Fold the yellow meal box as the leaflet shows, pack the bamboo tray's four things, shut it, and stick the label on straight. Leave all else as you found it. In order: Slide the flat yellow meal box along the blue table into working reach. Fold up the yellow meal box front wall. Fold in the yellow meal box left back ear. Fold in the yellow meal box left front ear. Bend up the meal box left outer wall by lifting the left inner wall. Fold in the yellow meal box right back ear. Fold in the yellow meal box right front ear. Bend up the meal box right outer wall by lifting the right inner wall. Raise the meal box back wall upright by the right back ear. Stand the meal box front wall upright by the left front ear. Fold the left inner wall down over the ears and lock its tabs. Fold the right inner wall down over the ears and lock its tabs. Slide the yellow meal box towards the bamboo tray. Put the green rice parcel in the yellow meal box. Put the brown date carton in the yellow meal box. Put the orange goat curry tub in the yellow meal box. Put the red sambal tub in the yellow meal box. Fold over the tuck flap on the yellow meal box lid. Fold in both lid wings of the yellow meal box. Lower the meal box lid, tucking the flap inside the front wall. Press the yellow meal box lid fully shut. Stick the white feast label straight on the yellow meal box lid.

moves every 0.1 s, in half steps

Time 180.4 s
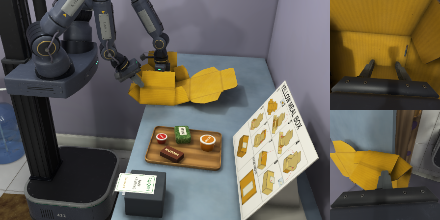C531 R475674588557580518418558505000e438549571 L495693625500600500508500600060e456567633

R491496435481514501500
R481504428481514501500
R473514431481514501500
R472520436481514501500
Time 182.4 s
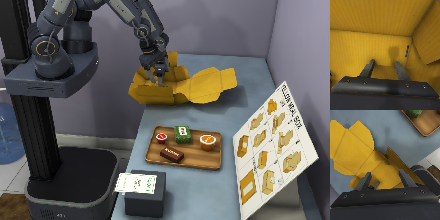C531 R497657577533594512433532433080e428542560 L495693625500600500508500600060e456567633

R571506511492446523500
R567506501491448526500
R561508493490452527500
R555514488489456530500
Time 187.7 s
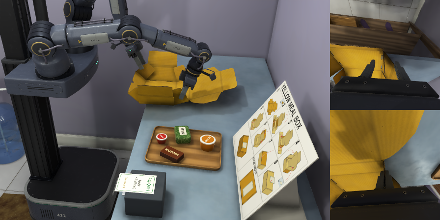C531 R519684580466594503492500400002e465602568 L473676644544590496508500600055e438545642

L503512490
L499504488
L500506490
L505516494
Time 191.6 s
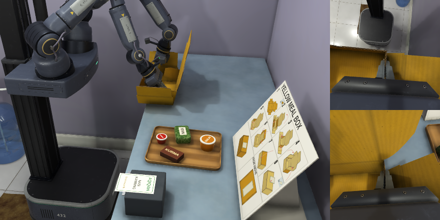C531 R506682582565576495491500400002e440566604 L485684642464593503508500600002e461565649

R490504500497500475500
R494504499497498482500
R496504501498500487500
R494502499499500488500
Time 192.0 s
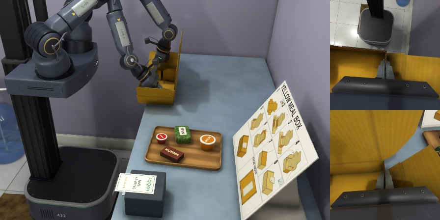C531 R505683582574567494492500400002e437575616 L485684642464593503508500600002e461565649

hold
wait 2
L497500500500500500518
hold
hold
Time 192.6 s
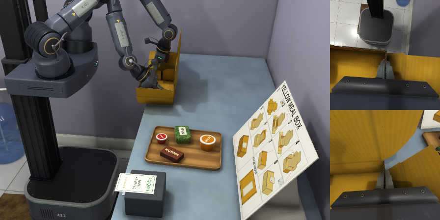C531 R504683582575566494492500400002e437576617 L485684642465593503508500600007e461565649

hold
hold
hold
L496478498
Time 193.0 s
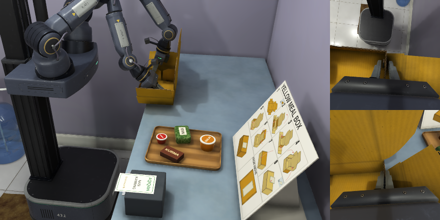C531 R504683582575566494492500400002e437576617 L484684642464593503508500600020e461565650

L493442500
L500426507500500493500
L516440518499500478500
R499502498499500498500 L527454527498502467500
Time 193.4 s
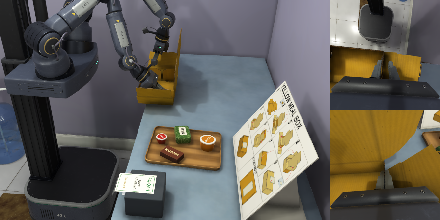C531 R504683582575566494492500400002e437576617 L487670644475597502508500600020e453555653

L529458531497502465500
L529460531497500465500
L530458528497500465500
L529458531497502465500
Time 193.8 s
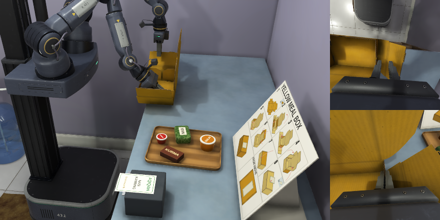C531 R504683582575566494492500400002e437576617 L493662650498600500509500600020e443545659

L525464536497502465500
L522472551499500474500
L518480573501500487500
L512502582
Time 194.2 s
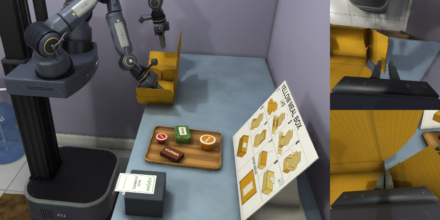C531 R504683582575566494492500400002e437576617 L499656665517598498510500600020e436540668

L507530576
L503558552
L499580523
L499558496499500498540
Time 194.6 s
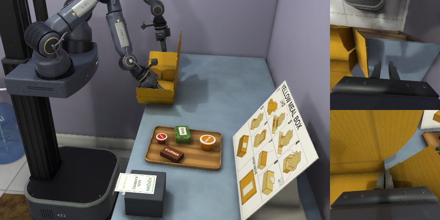C531 R504683582575566494492500400002e437576617 L499670674517599498510500600020e444546674

L501504474499500498540
L504466460502500499540
L508460455502500499540
L508468453500500500540
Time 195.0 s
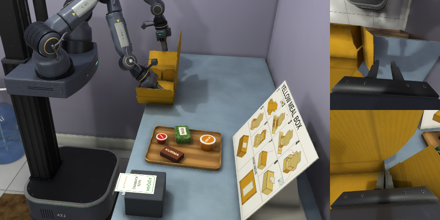C531 R504683582575566494492500400002e437576617 L501665666518598498510500600041e443545670

L508474450500500500540e493492463
L506480447500500500532
L504488443
L499496444
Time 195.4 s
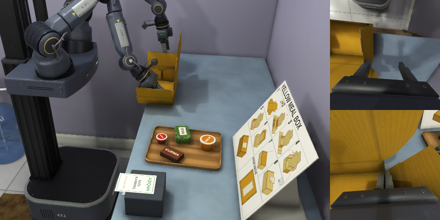C531 R504683581575566494492500400002e437576617 L502662656518598498510500600080e442544662

L497500448
L495506455
L494514457
L494522457
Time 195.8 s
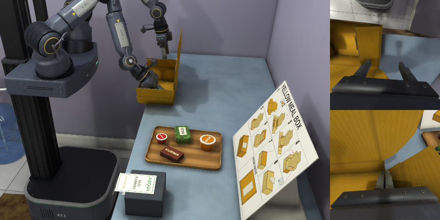C531 R504683581575566494491500400002e437576617 L502664645518598499510500600080e442545655

L495530462
L495536469
L497540478
L496544488
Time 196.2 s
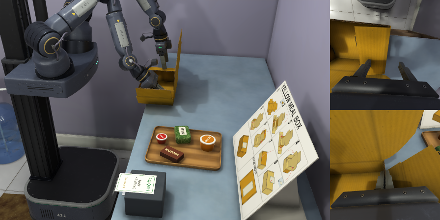C531 R504683581575566493492500400002e437576617 L501672639518598498510500600080e446549649

L498546497
L497546507
L500544517
L499536516500500500466
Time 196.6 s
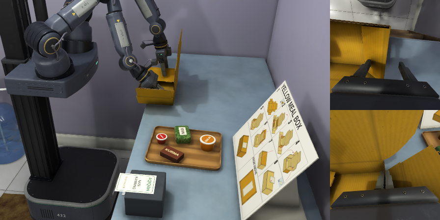C531 R504683581575566494492500400002e437576617 L501682641518598498510501600080e452555649

L495530503
L492526496
L493524493
L494518495503500500460
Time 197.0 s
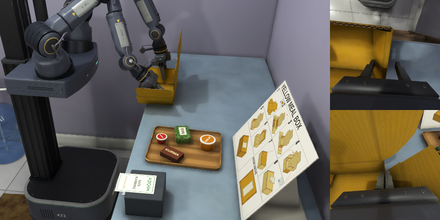C531 R504683581575566494492500400002e437576617 L500687640518598498510501600058e456559648

L496506501503500500460
L498498504500500500460
L499496508500500500469
L498496511
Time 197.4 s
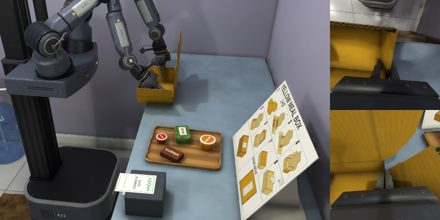C531 R504683582575566495493500400002e437576617 L500687639517598496510502600020e456559649

L499496508
L499496506
R498502497499502496500
hold
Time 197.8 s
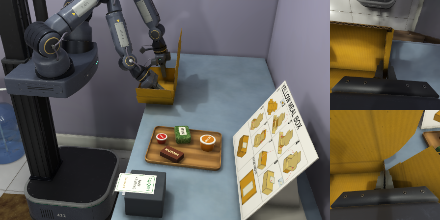C531 R504683582575566494492500400002e437576617 L500687640518598498510500600008e456559648

hold
L498498501500500500507
hold
L498500501
L498502501
L498504501
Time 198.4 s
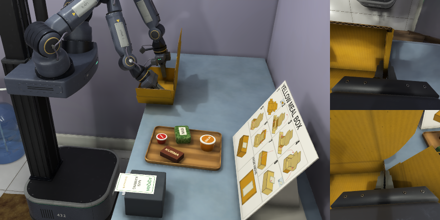C531 R504683582575566494492500400002e437576617 L500687640518598498510500600009e456559648

L498506501
L497508502
L497510502
hold
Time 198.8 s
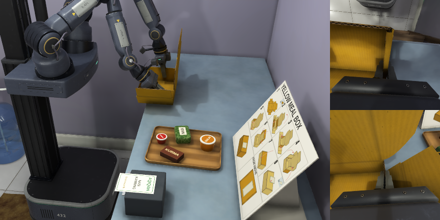C531 R504683582575566494492500400002e437576617 L500687640518598498510500599009e456559648

L497508502500498500507
hold
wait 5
R499498498500500500500
hold
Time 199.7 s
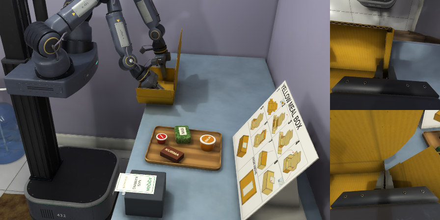C531 R504683582575566494492500400002e437576617 L500687640518598498510500600009e456559648

hold
R497500500
R497500500499500498518
hold
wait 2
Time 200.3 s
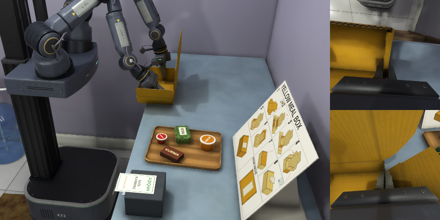C531 R504683582574567494493500400002e437576617 L500687640518598498510500600009e456559648

hold
hold
R488490501500502497500
R462468502499502496500
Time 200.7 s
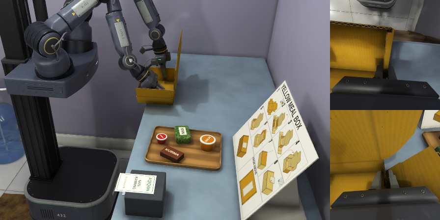C531 R503682582574566494492500400020e436576617 L500687640518598498510500600009e456559648

R447448498500500500500
R461446486502500516500
R477450475504502529500
R482450468503502532500
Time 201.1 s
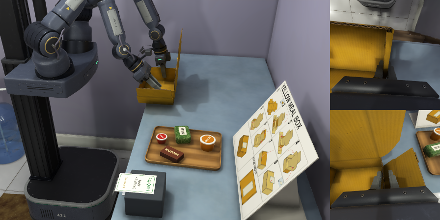C531 R495673580569572494491500400020e430558608 L500688640518598498509500600009e456559648

R481450469503502532500
R481448469502502533500
R481450467503500532500
R484454460502500530500
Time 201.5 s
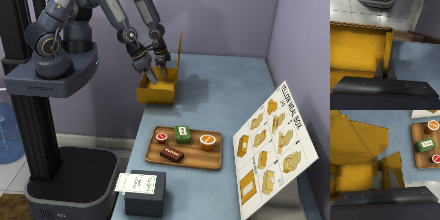C531 R491661573547588496490500400020e425541578 L500688640518598498509500600009e456559648

R485464447502502523500
R485478430501502512500
R486500422
R490528431
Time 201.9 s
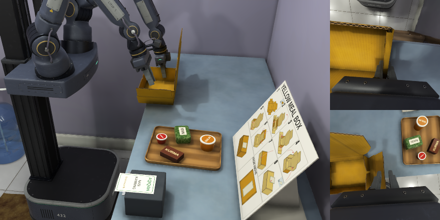C531 R488656560538593496489500401020e421538556 L500688640518598498509500600009e456560648

R494554450
R495572476
R497562502500500500540
R499516520500500500540
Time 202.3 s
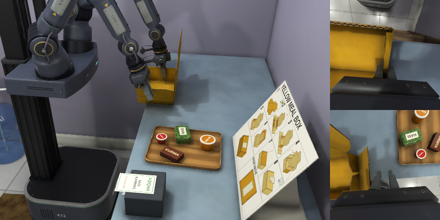C531 R487670552537593496489500401020e431544555 L500688640518598498509500600009e456559648

R502474533500500500540
R503462542500500500540
R502468545500500500536 L497506500
R504474547
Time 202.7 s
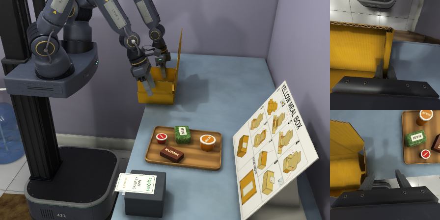C531 R488664560537593496490500401061e427541560 L500688640518598498509500600009e456560648

R504480551
R503488552
R502494550
R503500549
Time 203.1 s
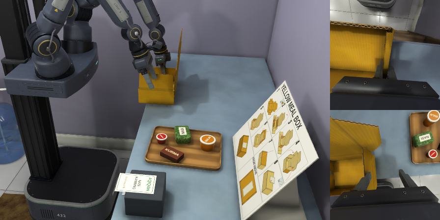C531 R489661569537593496489500401080e426540567 L500688640518598498509500600009e456560648

R505504548
R504512547
R503522542
R502530538
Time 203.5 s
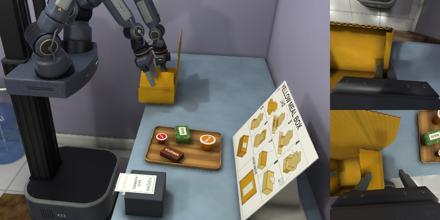C531 R490664580537593496489500401080e428543577 L500688641518598498509500600009e456560648

R501534529
R501540522
R500544514
R499546506
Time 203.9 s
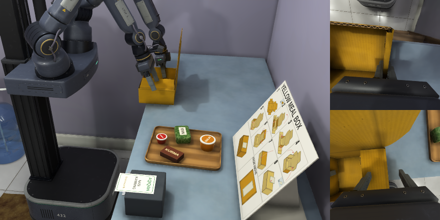C531 R491673585537593496489500401080e433548585 L500688641518598498509500600009e456560648

R497544495
R497544485
R497540482498500501466
R500532493
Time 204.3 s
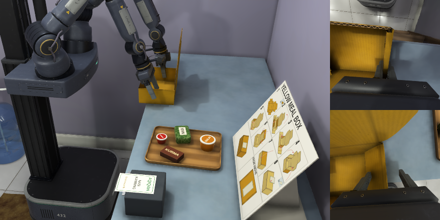C531 R491682583537593496489500401080e439555588 L500688641518598498509500600009e456560648

R504528502
R505528507
R506522505499500498460
R503508500499500498460
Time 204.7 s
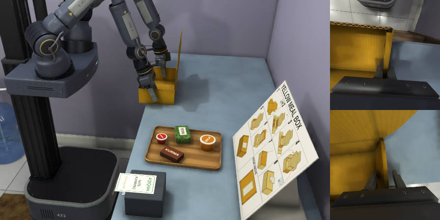C531 R492688585537593496490500401037e442560592 L500688641518598498509500600009e456559648

R499498496500500500463
R497498490
R497498490
R498496494
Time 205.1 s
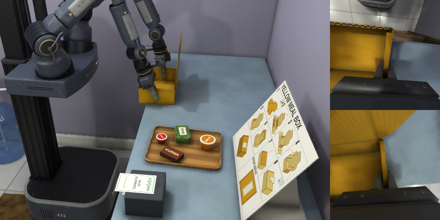C531 R492687584537593498490502401010e443559589 L500688641518598498509500600009e456560647

hold
R500496500 L497504500
hold
hold
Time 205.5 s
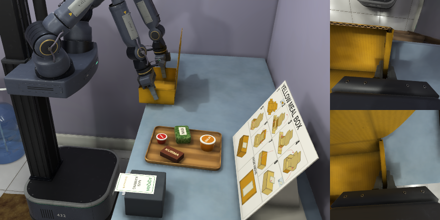C531 R492687584537593496490500400009e442559590 L500688641518598498509500600009e456560648

hold
R497498500500502500507
hold
R497502500
R498504501
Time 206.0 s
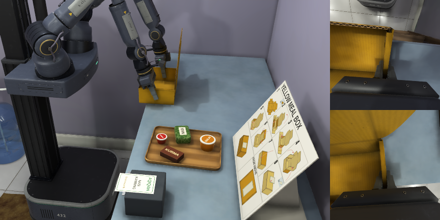C531 R492687584537593496490500401009e442559590 L500688641518598498509500600009e456560648

R500504500
R500506500
hold
R500508500
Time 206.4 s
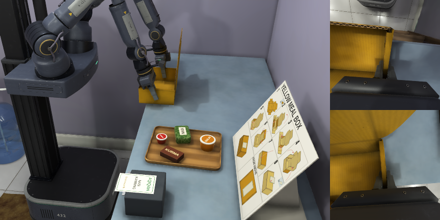C531 R492687584537593496490500401009e442560591 L500688641518598498509500600009e456560648

hold
R500508500500500500507
hold
hold
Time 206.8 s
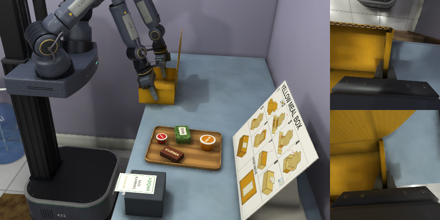C531 R492688584537593496490500400010e443560591 L500688641518598498509500600009e456560648

hold
hold
R500508500500502500500
hold
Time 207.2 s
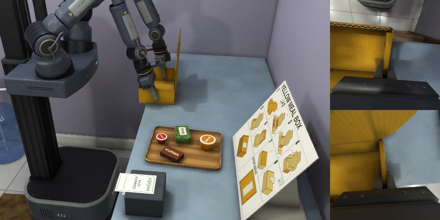C531 R492688584537593496490500401010e443560591 L500688641518598498509500600009e456560648

R508498494500500500500 L508496494
R523486484 L524484485
R536480475500500500500 L539480475
R544484469 L544484472
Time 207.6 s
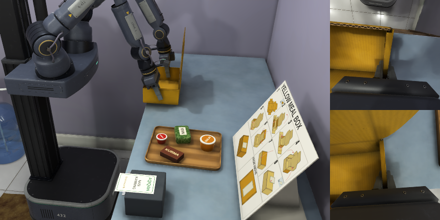C531 R498685580537593496490500400010e444559584 L507685637517599498509500600009e456560646

R547492466 L547492469
R547496466 L547496469
R536498475 L537498479
R515498490 L514498492
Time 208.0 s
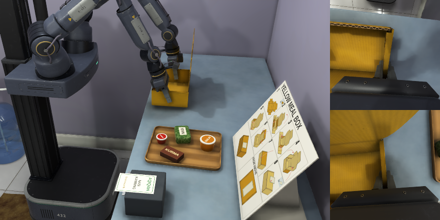C531 R507685574537593497491500400010e448561573 L516685631517599498509500600009e458565643

hold
hold
hold
L498500501 B503497500
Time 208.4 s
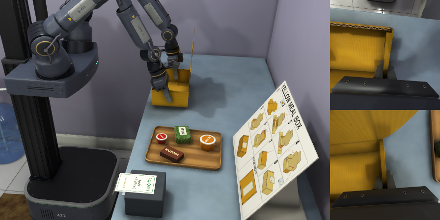C531 R507684574537593497491500400010e448561573 L515685631517598498509500600009e458565643

B512488500
B524476500
B532468500
B537463499
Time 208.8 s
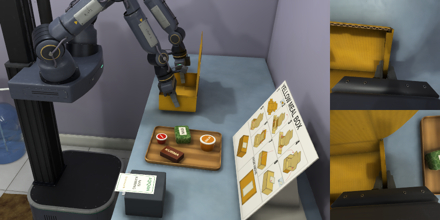C531 R515684564537593496491500400010e456561562 L523685621517598498509501600009e467565633

R499500496500500500500 B536465499
B531469500
R496496501 B521478500
B511489499
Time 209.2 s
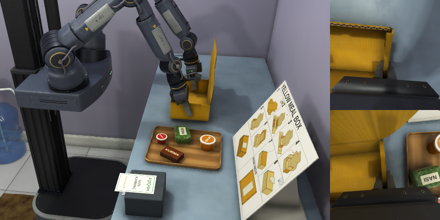C531 R528685547537593497490500400010e468561548 L536685604517599498509500600009e479565618

hold
hold
hold
hold
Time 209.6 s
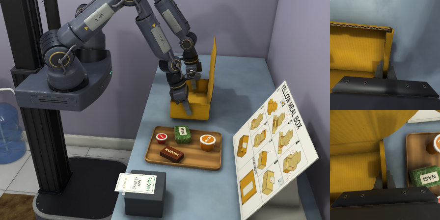C531 R528684548538593496490500400010e468561547 L536685605517598498510501600009e479564617

hold
hold
hold
R498504501 L498504501
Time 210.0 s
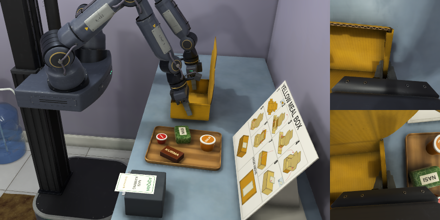C531 R528684548537593496490500400010e469561547 L536685605517598498510501600009e479565617

R497510500 L498510501
R497512500 L497512500
R497512500500500500526 L497510500500500500526
L498506501
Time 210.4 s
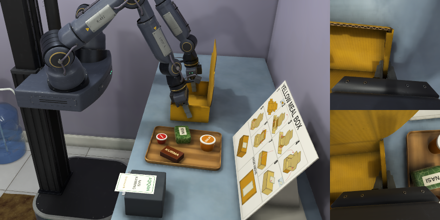C531 R528687548537593496490500400010e470563548 L536688605517599498510501600009e481566617

L500500500
hold
hold
hold
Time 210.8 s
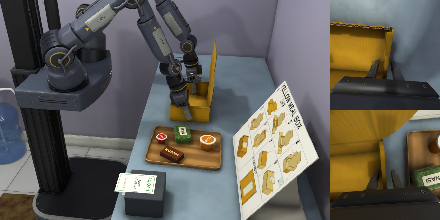C531 R528687548537593496490500400036e470563548 L536688605517599498510501600035e481567617

R498492501 L497492500
R498462501 L497462500
R498430501 L497430500
R497414500 L497414500
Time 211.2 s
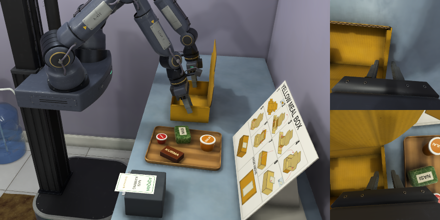C531 R528677548537593496490500400036e466557545 L536678605517598498510501600035e477562618

R499418498500504500540 L497414502497500500500
R496444491506526501540 L497422510488504496500
R492468486510550500540 L494432519477506495500
R491482480513562501540 L490442534469508495500
